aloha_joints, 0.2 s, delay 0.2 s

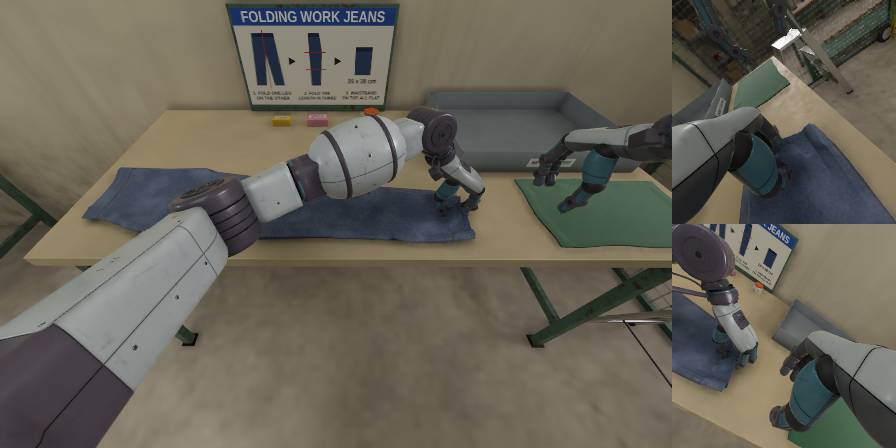R joints 66 88 -30 125 67 -64 41, 624 -441 972, 1 0 -100, 100 -1 1, 56, tips 21 20 153, 30 96 155, 6 97 155. L joints 99 3 -73 75 78 -66 -25, 712 -303 819, 0 2 -100, 0 100 2, 16, tips 22 -45 149, 30 -79 153, 6 -84 153. Torso joints 365. Base. Head 0 49. Camera 234 0 1312, 66 0 -75, 0 -100 0
[1.735, 0.044, -1.267, 1.307, 1.362, -1.151, -0.441, 0.13, 0.022, -0.045, 0.149, 0.030, -0.079, 0.153, 0.006, -0.084, 0.153, 1.153, 1.544, -0.522, 2.182, 1.177, -1.121, 0.715, 0.47, 0.021, 0.020, 0.153, 0.030, 0.096, 0.155, 0.006, 0.097, 0.155, 0.365, 0.000, 0.000, 0.000, 0.001, 0.849]

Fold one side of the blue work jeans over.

[1.727, 0.055, -1.266, 1.314, 1.364, -1.150, -0.446, 0.33, 0.021, -0.026, 0.154, 0.030, -0.087, 0.155, 0.006, -0.086, 0.155, 1.153, 1.540, -0.522, 2.180, 1.176, -1.123, 0.713, 0.47, 0.021, 0.020, 0.153, 0.030, 0.097, 0.155, 0.006, 0.097, 0.155, 0.365, 0.000, 0.000, 0.000, 0.000, 0.849]
